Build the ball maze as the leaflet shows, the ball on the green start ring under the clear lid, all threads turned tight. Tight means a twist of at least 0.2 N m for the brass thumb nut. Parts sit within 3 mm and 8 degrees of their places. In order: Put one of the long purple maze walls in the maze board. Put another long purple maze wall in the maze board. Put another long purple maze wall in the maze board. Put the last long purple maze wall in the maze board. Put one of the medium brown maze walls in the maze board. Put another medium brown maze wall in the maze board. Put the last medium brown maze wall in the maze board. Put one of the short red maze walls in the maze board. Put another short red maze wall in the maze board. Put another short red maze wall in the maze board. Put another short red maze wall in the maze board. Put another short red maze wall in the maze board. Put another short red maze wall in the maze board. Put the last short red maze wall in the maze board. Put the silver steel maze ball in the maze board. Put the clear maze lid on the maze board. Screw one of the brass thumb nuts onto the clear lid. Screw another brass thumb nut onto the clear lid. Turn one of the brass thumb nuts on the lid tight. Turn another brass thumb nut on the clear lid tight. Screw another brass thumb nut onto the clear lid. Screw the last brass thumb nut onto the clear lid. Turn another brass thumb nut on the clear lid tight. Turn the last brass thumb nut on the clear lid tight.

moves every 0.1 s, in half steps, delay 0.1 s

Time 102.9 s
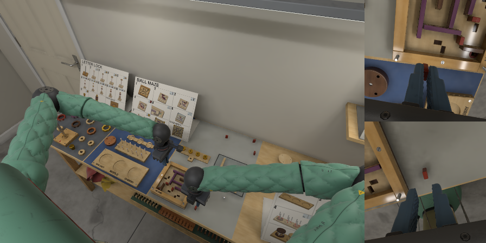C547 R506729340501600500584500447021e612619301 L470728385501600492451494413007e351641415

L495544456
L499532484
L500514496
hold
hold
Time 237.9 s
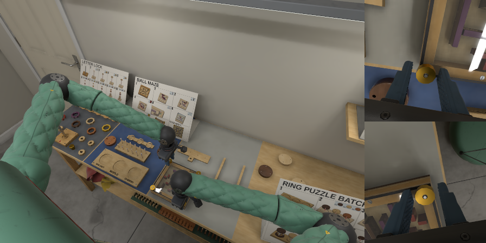C547 R493739343500600500481500402035e608673294 L475739400500600500476500403035e363628419

R500496498500390500500e504446526 L502496496500390500500
R500496496498388500500 L500498496500388500500
R500496498498386500500 L500498498500386500500e498522500
R500498498500390500500e500448524 L500498498500390500500
R500498498500388502500 L500496498500388500500
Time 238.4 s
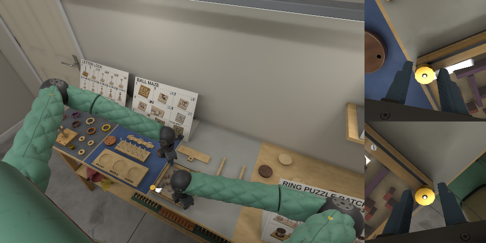C547 R493739344500600500565500424035e608660302 L475739400500600500561500421035e361633418

R500494498500388502500 L502494498500388500500
R500500496500390500500 L498502496500390500500
R500496498500388500500 L500496498500388500500e500526498
R500498496500388500500 L500496498500388500500
R500498496500390500500e490446525 L502498496500390500500
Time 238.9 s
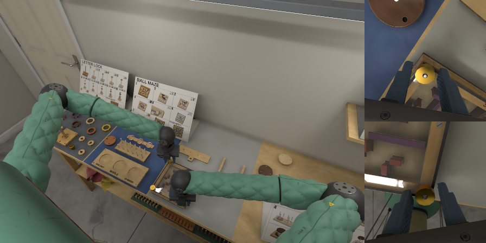C547 R493739344500600500599500513035e607647307 L475739400500600500600500509035e358638417

R502498496500388500500 L500500496500388500500
R500496498500392500500 L500496498500392500500e500522498
R500498498500416500500 L500496498500414500500
R500496498500444500465 L502496498500444500465
R502498496500470500500 L500498496500472500500
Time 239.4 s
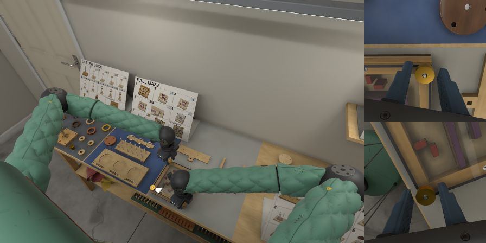C547 R493739344500600500551500586035e604636312 L475739400500600500554500584035e357643416

L500498496502488500500
hold
hold
hold
hold
R500498498500546500500 L500496498500546500500e512494503
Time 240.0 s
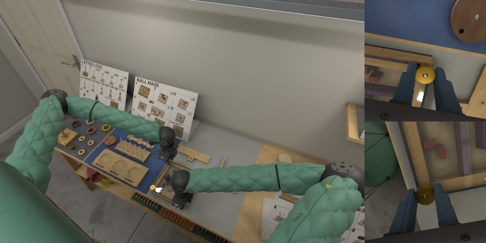C547 R493739344500600500546500589024e604635313 L475739400500600500550500587024e356644416

R500498498500592500500 L500496498500592500500
R500498498500616500500 L502496498500614500500e518476507
R500498498500616500500 L502496498500612500500
R500498498500616500500 L502496498500614500500e516478507
R500498498500618500500e510550475 L500496498500616500500
